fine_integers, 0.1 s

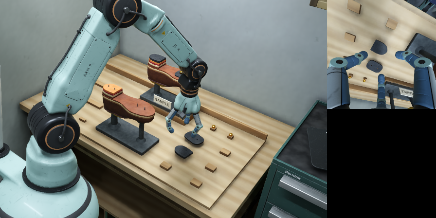R 395 -174 136, 0 1 -100, 14 99 1, 73, tips 0 -44 147, 39 22 146, -39 22 146. Base. Camera -554 -706 962, 69 45 -57, 59 -80 7
39544,-17416,13639,-2194,-31297,-125,7315,0,-4444,14651,3858,2218,14631,-3902,2199,14611,0,0,0

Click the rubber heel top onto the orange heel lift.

39599,-18256,7935,-2505,-31238,-11,7365,0,-4439,14654,3958,2313,14631,-3901,2191,14614,-1,0,0
